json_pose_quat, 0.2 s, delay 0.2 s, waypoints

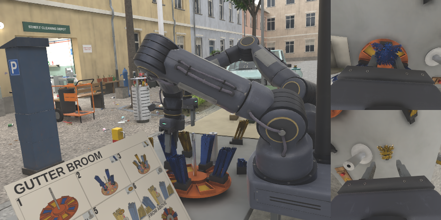R 556 -247 171, 1 1 -100, 99 -10 1, 60. L 472 47 148, 11 0 -99, 0 -100 0, 37. Base. Camera -47 905 473, 52 -84 -18, -85 -52 -6
{"right": {"position": [0.556, -0.247, 0.171], "rotation": [0.002, -0.743, -0.669, -0.006], "gripper": 0.060}, "left": {"position": [0.472, 0.047, 0.148], "rotation": [0.000, -0.998, 0.001, -0.056], "gripper": 0.037}, "base": [0.000, 0.000, 0.000]}

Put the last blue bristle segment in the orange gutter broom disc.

{"right": {"position": [0.561, -0.251, 0.151], "rotation": [0.001, -0.745, -0.667, -0.002]}, "left": {"position": [0.472, 0.047, 0.147], "rotation": [0.002, -0.999, 0.001, -0.053], "gripper": 0.018}, "base": [0.001, 0.001, 0.001]}
